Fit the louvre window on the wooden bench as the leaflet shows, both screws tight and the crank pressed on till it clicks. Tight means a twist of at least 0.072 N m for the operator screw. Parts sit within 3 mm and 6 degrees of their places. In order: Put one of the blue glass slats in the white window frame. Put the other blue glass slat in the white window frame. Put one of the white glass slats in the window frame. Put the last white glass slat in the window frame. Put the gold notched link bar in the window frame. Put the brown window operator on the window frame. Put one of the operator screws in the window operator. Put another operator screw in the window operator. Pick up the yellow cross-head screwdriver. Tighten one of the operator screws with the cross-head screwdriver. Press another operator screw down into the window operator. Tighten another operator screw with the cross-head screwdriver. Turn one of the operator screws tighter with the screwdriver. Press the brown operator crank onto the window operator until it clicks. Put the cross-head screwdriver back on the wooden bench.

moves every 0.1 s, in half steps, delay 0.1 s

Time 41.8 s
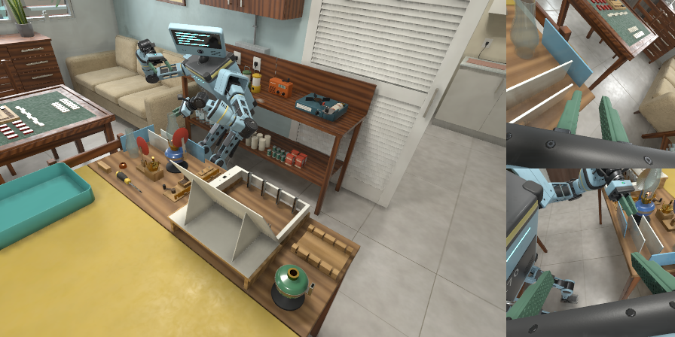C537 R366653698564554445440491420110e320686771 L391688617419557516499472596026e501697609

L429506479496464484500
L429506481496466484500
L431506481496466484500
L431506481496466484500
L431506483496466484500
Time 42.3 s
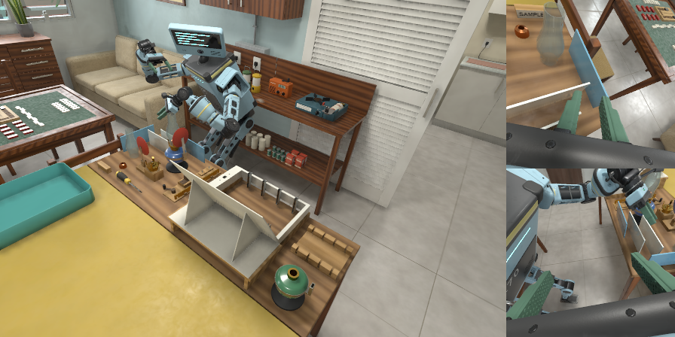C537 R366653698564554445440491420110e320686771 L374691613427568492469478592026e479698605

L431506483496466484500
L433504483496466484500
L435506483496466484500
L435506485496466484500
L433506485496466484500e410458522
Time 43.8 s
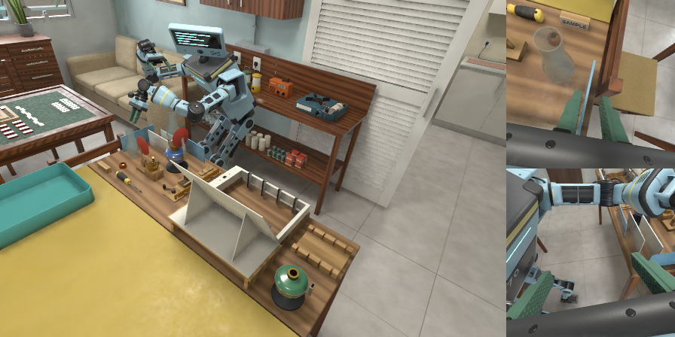C537 R366653698564554445440491420110e320686771 L340699604466582454420500560026e429681614

L502564502500504502500
L500554502
L502548500
L500546500
L500542502
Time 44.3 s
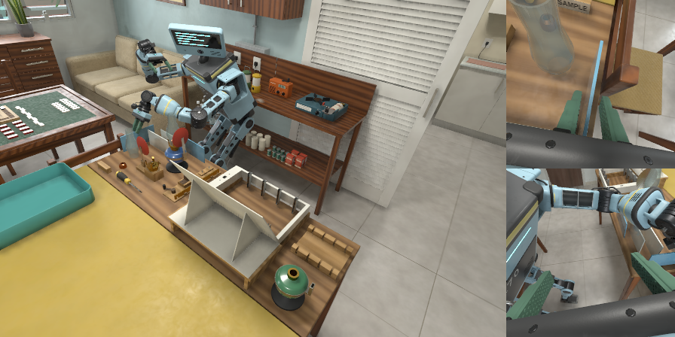C537 R366653698564554445440491420110e320686771 L341715605464582455422500562026e433689614

L500524500
L500508500
hold
hold
L500500500500500500474
hold
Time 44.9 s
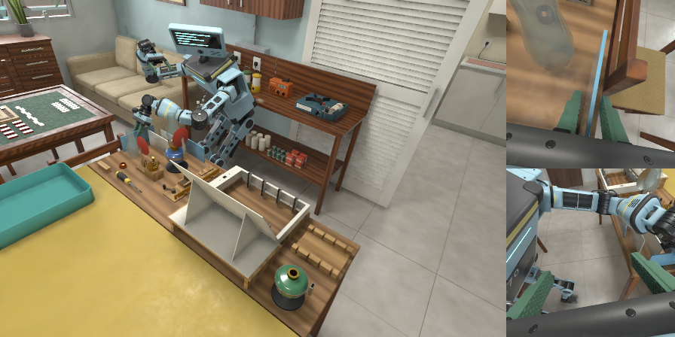C537 R366653698564554445440491420110e320686771 L341720605464582455422500562026e434692614

hold
hold
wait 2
L500494500
L500470500
L502440502
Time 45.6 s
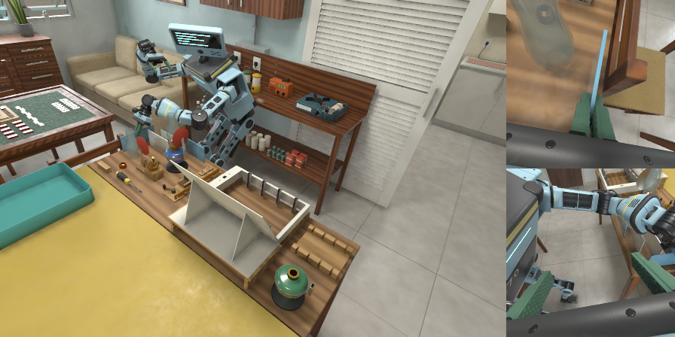C537 R366653698564554445440491420110e320686771 L341720605464582455421500562005e434692614

L507418507
L514408512
L522402515e498440486
L527398519e504428483
L529394520e506418485
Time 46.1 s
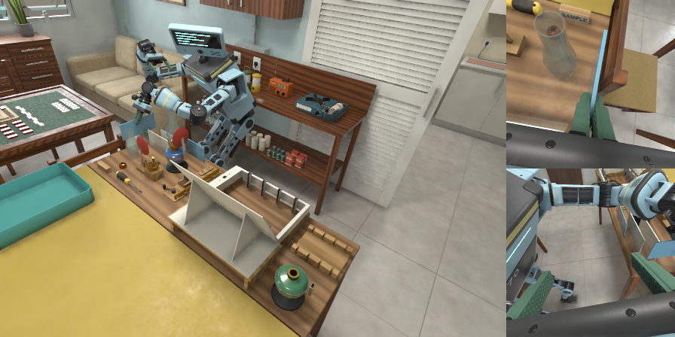C537 R366653698564554445440491420110e320686771 L344699607464582455422500562005e433682612

L529394520e512406486
L529394520e511406492
L531396520e520400495
L535402519e526398500
L541410519e538404501
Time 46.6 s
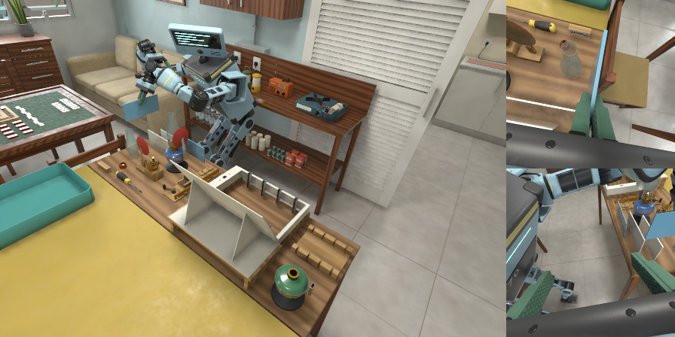C537 R366653698564554445440491420110e320686771 L352671612464582455422500562005e436657609

L551424519e549412501
L561436518e555426501
L571452517e566446495
L581464515e563468491
L593476516e573484486
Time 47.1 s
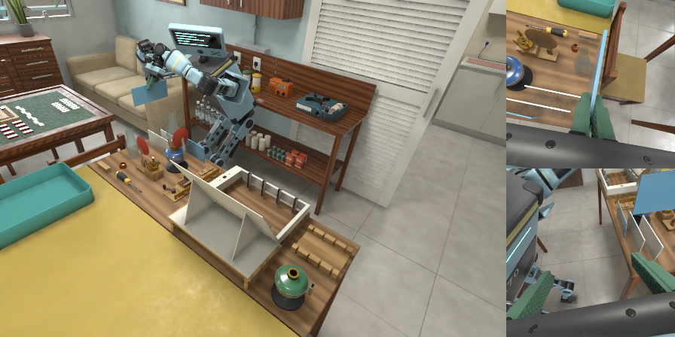C537 R366653698564554445440491420110e320686771 L367652617464582455422500562005e450636609

L599488515e575498484
L605494514
L607498516
L607500516
L609498513
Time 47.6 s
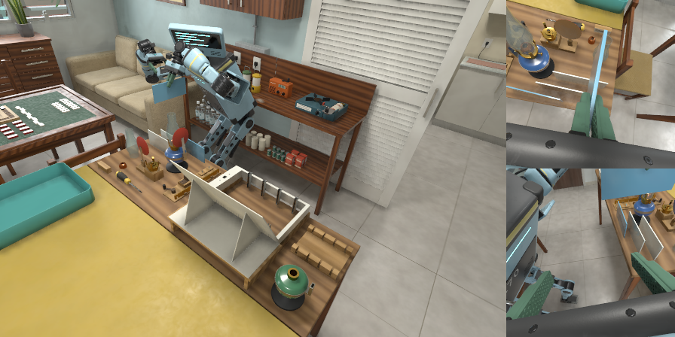C537 R366653698564554445440491420110e320686771 L394649622464582455422500562005e470635605

L606498510
L604500506
L596500493
L588498478
L578498463
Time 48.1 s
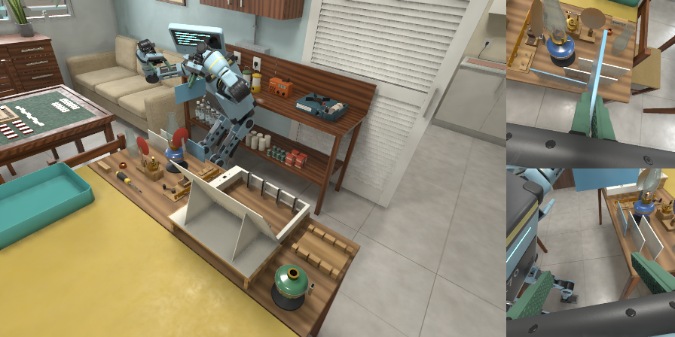C537 R366653698564554445440491420110e320686771 L424649623464582455422500562005e497644605

L568498448
L559498431
L551500418
L544500407
L539498402
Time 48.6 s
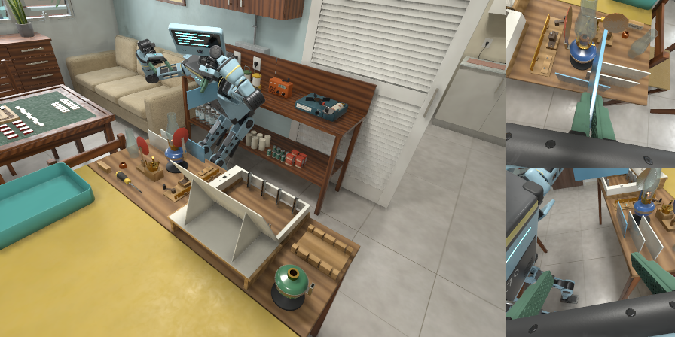C537 R366653698564554445440491420110e320686771 L441649605464582455422500562005e515656609

L537498398
L537500398
L533506401
L527512403
L516526411
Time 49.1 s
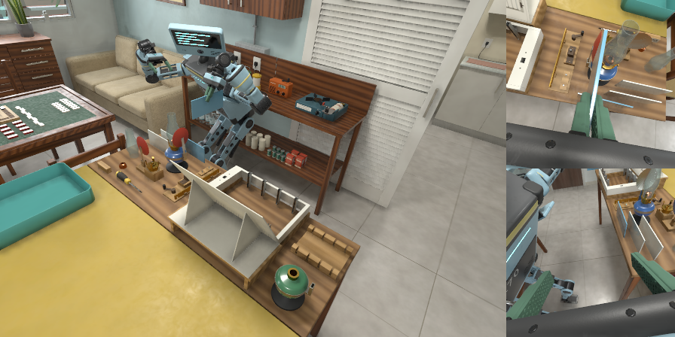C537 R366653698564554445440491420110e320686771 L450649581464582455422500562005e521661613

L507542418
L496560426
L487574431
L479582436
L478578444
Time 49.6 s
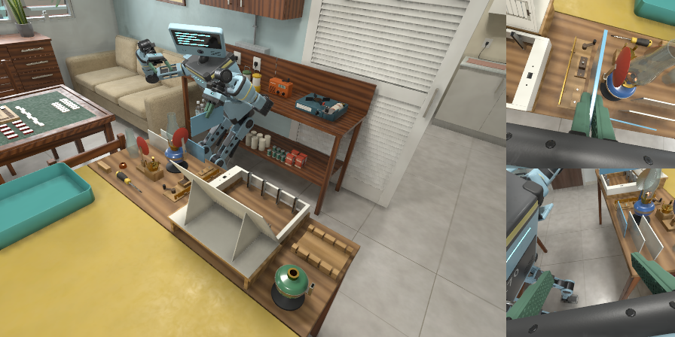C537 R366653698564554445440491420110e320686771 L451663559464582455422500562005e525663615

L485548466500500500500
L492516489
hold
hold
hold
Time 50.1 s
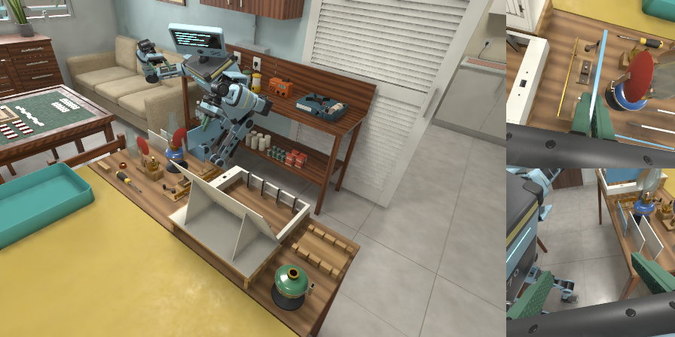C537 R366653698564554445440491420110e320686771 L448674551464582455421500562005e524664614

hold
hold
L498498500
hold
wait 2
R500494502 L500494502
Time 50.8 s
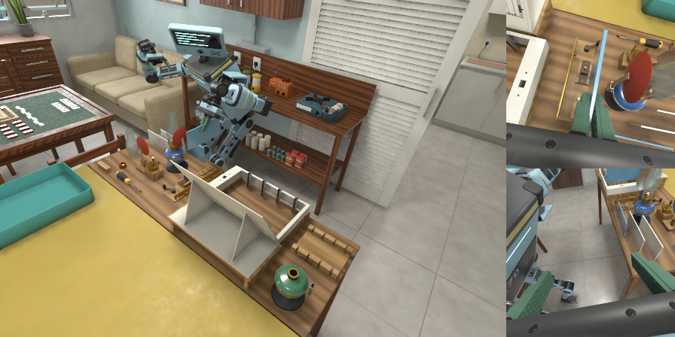C537 R366653698564554445440491420110e320686771 L448674551464582455421500562005e524664614

R502480502e501476506 L500478502e505476503
R502462502e501456510 L502458502e507452505
R500450502498500502500e503444510 L502448502e505446503
R500448502e503444508 L500446500498500502500e502448502
R500448500e505446507 L500446500498500502500e502450502
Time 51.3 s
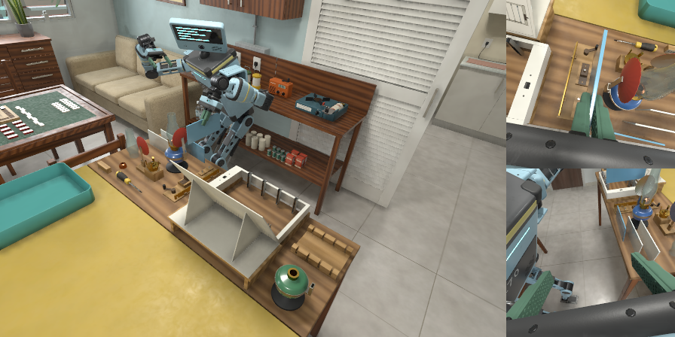C537 R366643698564554445440490420110e320678772 L448664551464582455422500562005e524656615

R500460500e507454509 L500460500e503450504
R498478498502500498500e508468515 L500476500502500498500e505454505
R498496498 L500496500e505474505
R498504498
L500500500
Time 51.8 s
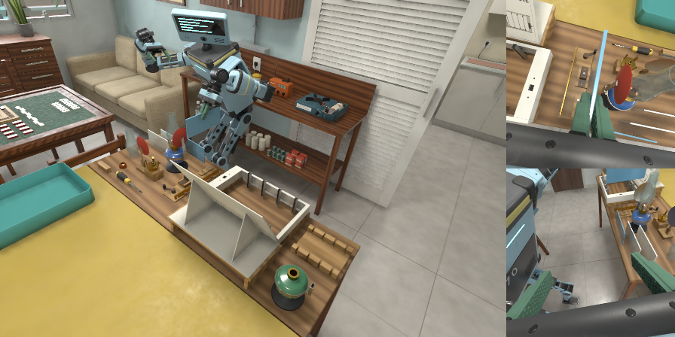C537 R366637698564554446440491420110e322667775 L448658551464582455422500562005e525644615

hold
hold
hold
B500502501
B501506503
B501510504
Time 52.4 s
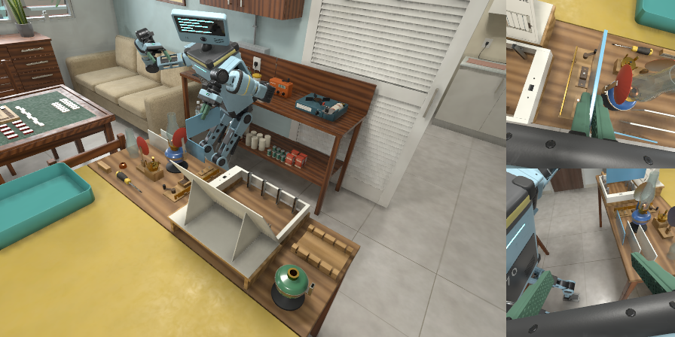C537 R366637697564554445440491420110e322668775 L448658551464582455421500562005e526645615

L502500498 B502513505
B502517507
B503520509
B503523510
B503526511
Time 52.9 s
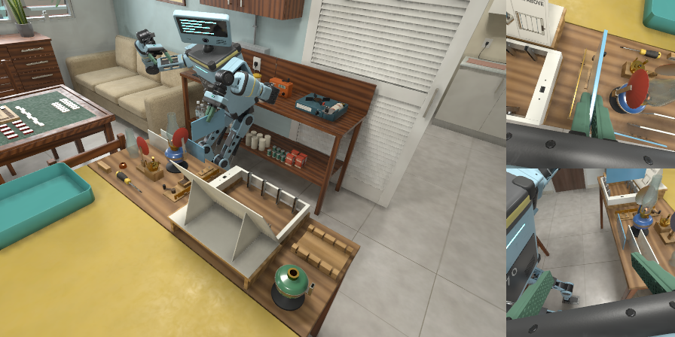C537 R371637689566554447442491419110e325668765 L456657544465582454420500560005e532645610

B503529512
B504531513
B504533514
B504534515
B504536515
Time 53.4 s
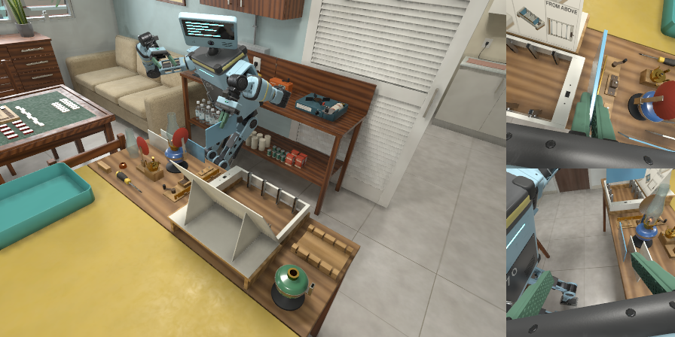C537 R382637671568554450446491416110e333668745 L474658530468582453417500556005e547645600

B505538516
B505539517
B505538517
B505538516
B504538516
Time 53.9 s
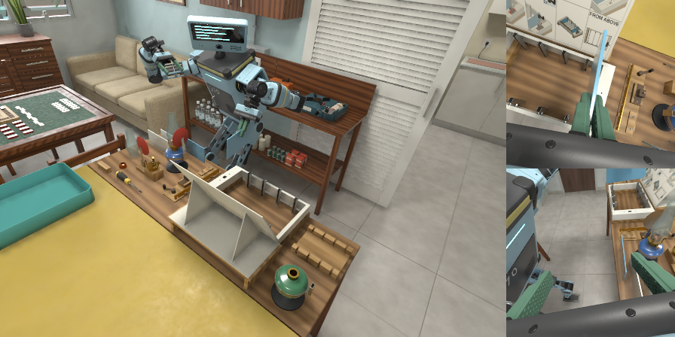C537 R399637646571554455452491413110e346668714 L500658512471582451414500550005e570645586

B504538516
B504537516
B504535515
B504534514
B504532513
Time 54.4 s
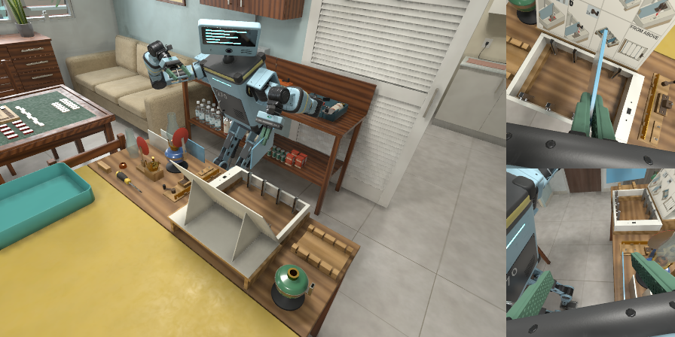C537 R414637628574554459457491410110e355668695 L522658500473582449411500546005e586645578

B504529513
B504526512
B503524510
B503521509
B502518508
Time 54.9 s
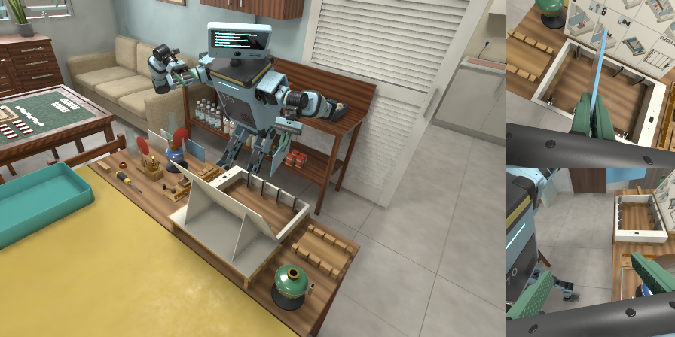C537 R428637611576554463461491408110e367668675 L543658489476582448409500541005e603645570

B502515506
B501511504
B501507503
B501504502
hold
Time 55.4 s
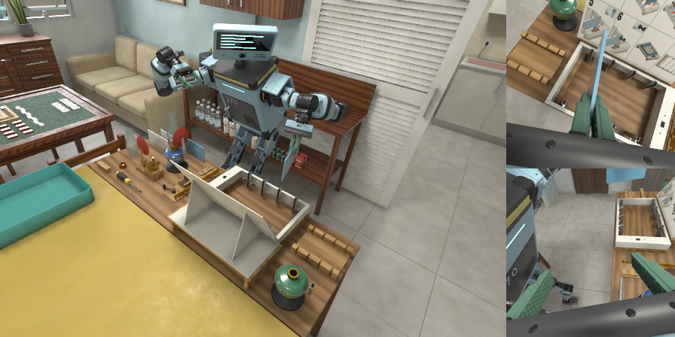C537 R433637605576554464463491408110e371668669 L551658485477582447408500540005e609645567

hold
hold
hold
hold
L494502501
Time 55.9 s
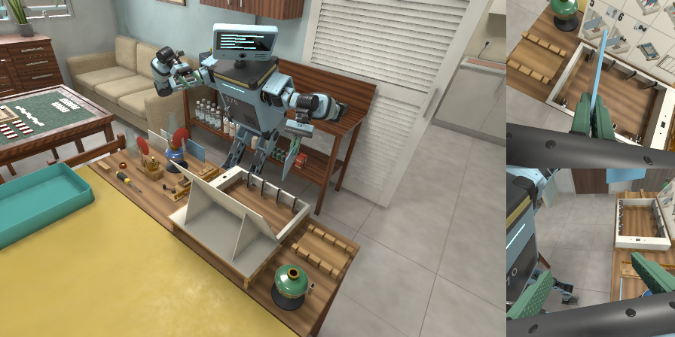C537 R433637605576554464463491408110e371668669 L551658485477582447408500540005e609645567

L463516507500504500500
L429532514500510500500
L413542516500512500500
L412544518500510500500
L414542518500510500500
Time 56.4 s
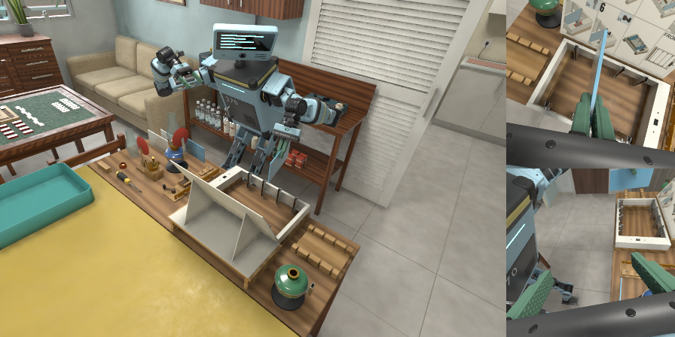C537 R433637605576554464463491408110e371668669 L536665488474582449411500545005e605649563

L414540518500512500500
L413540516500512500500
L413542516500512500500
L414542518500510502500
L414540518500510502500
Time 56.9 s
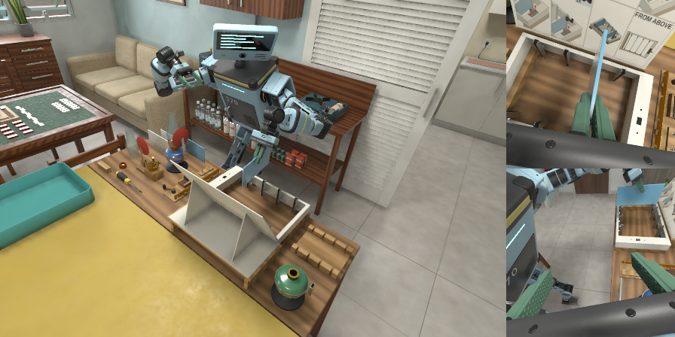C537 R433637605576554464463491408110e371668669 L512677492469582452416500554005e593660554

L414540518500512500500
L418542517498512500500
L439544512498508500500e462524487
L465540507500504500500e481514494
L486524504
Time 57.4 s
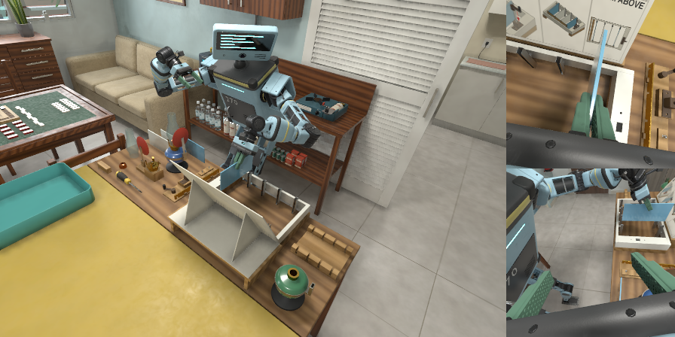C537 R433637605576554464463491408110e371668669 L492689496465582454421500561005e580670548

hold
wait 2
L500498500
hold
L500504500
L500514502
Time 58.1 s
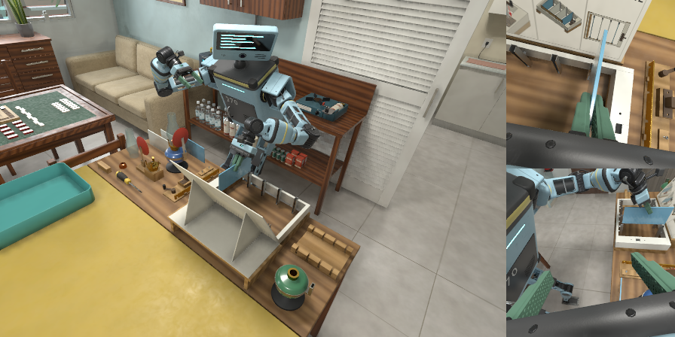C537 R433637605576554464463491408110e371668669 L491691496464582455421500562005e579671548

L500524502
L500528502
L502532502
L500538498
L500546498
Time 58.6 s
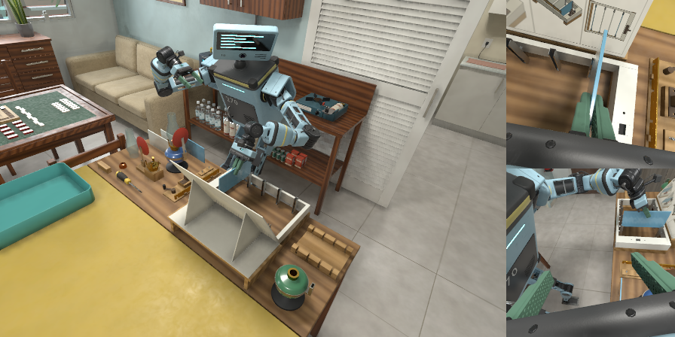C537 R434637606576554464463491408110e371668669 L491697497464582455421500562005e580672549

L498554500
L498562500
L500560498
L500548498
L500532500
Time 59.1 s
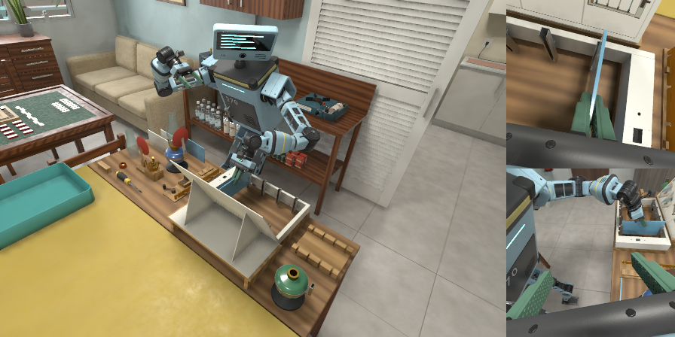C537 R433637605576554464463491408110e371668669 L491713497464582455421500562005e582677551

L500518500
hold
hold
hold
L498508500500500498517
hold
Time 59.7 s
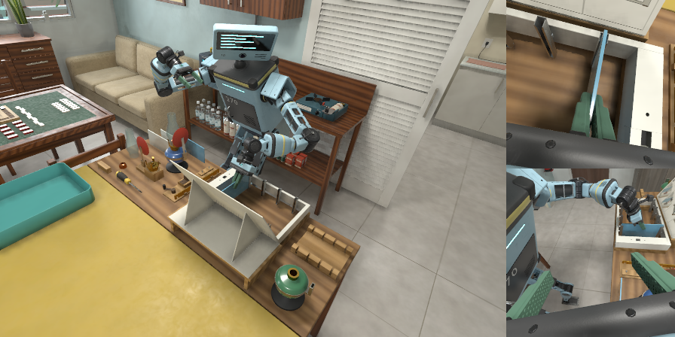C537 R433637606576554464463491408110e371668669 L491717497464581454421500562005e582678552

L500504498
hold
L502480500
L500446500
L496426513500504500500
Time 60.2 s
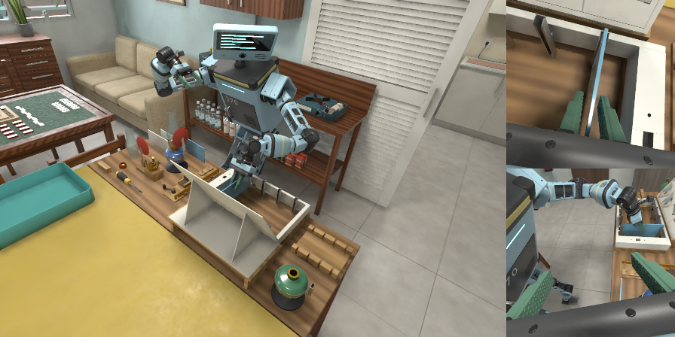C537 R433637605576554464463491408110e371668669 L491716496465582454421500562022e581678552

L486432534502512500500
L475446556502522498500
L468460577499530496500
L464468590499534496500
L462470594502536498500e491490493
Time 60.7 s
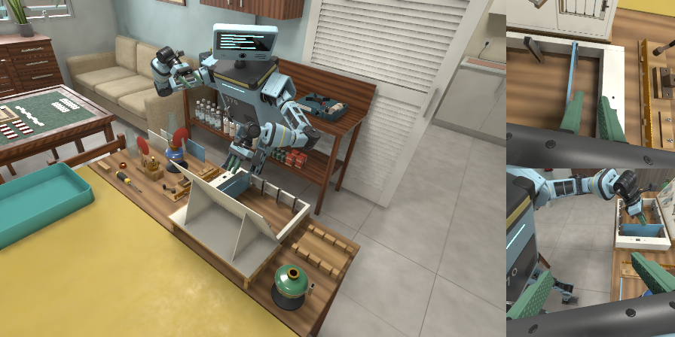C537 R433637605576554464463491408110e371668669 L487700508459582460432502573022e581674550

L460470594502536498500
L460472594501536496500
L458474591501536496500
L456476589501536496500
L455480583501534496500
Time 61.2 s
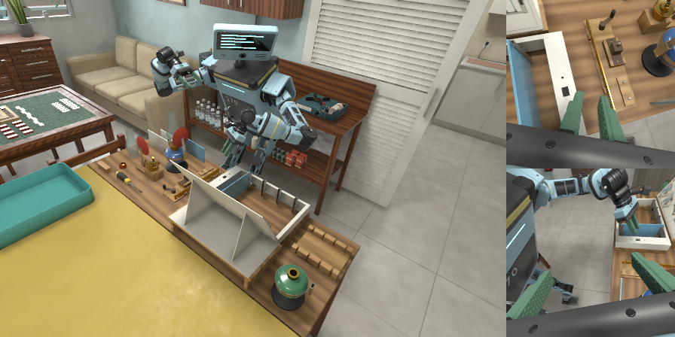C537 R433637605576554464463491408110e371668669 L476692534451584476460503591022e575673547

L452484579502534498500
L448488576502536498500
L445492572501536496500
L443496568501536496500
L440498565500536498500
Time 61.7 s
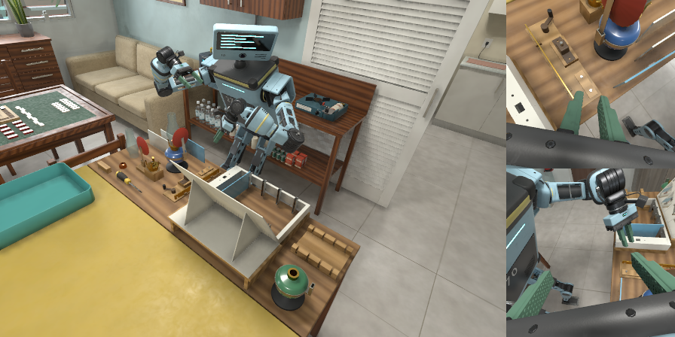C537 R433637605576554464463491408110e371668669 L463688555449586493492503600022e558676543

L440500563500536498500
L440500563501534496500
L442500560501534496500
L442500562501536496500
L442500560500534498500
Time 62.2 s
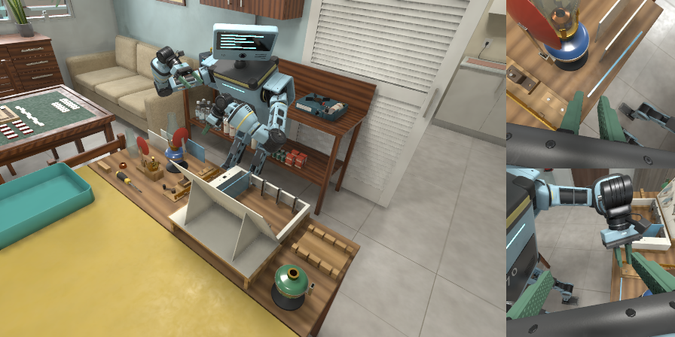C537 R433637605576554464463491408110e371668669 L447688572453588510525503597022e536677543

L442500562500534498500
L442500562502536498500
L442502560501536496500
L444516546500530498500
L446544521500522498500
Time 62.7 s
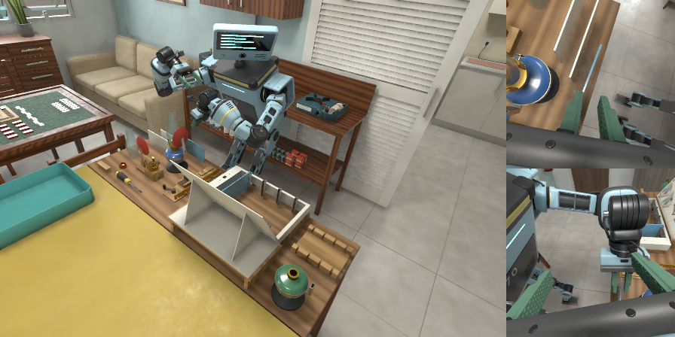C537 R433637605576554464463491408110e371668669 L431688589462589525556501583022e514675548

L462548503500514500500
L484524498
hold
hold
hold
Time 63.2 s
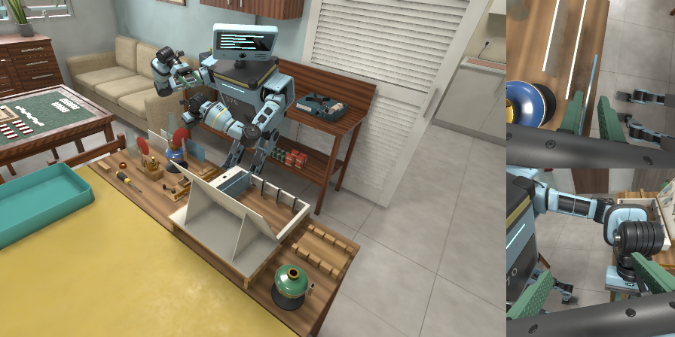C537 R433637605576554464463491408110e371668669 L423696592465589529565501576022e508677552

hold
L502532500
L504562499502500500500
L506572499
L504564497
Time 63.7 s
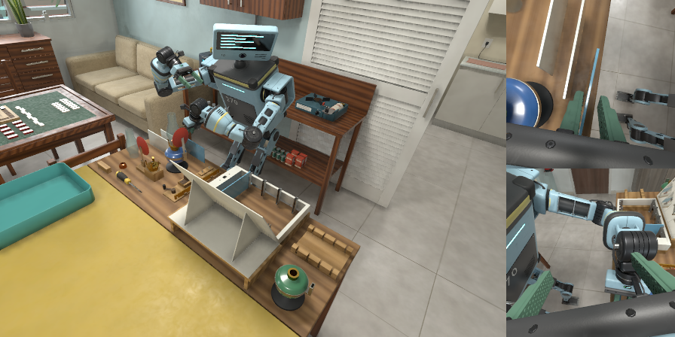C537 R433637605576554464463491408110e371668669 L423704592465589530565500576022e510681553

L502556498
L502550498
L500546500
L500542500
L500524500500502500500
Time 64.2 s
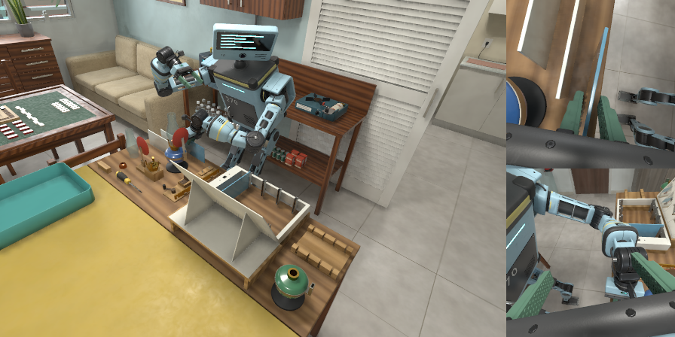C537 R433637605576554464463491408110e371668669 L424718591465589530565500576022e514688554

hold
L500502500
hold
L500500500
hold
L500498502
hold
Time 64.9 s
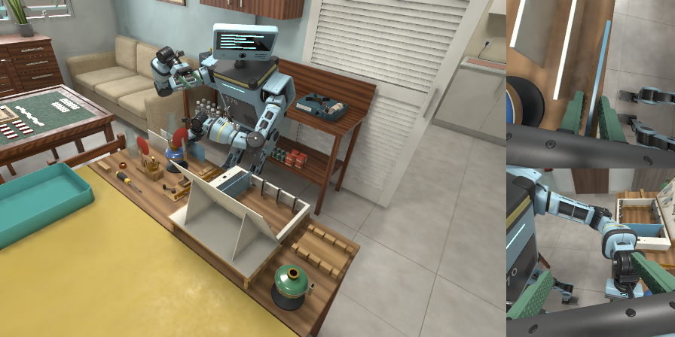C537 R433637605576554464463491408110e371668669 L424721591466589530566500575022e515690555

hold
hold
L500500500500500500478
hold
hold
hold
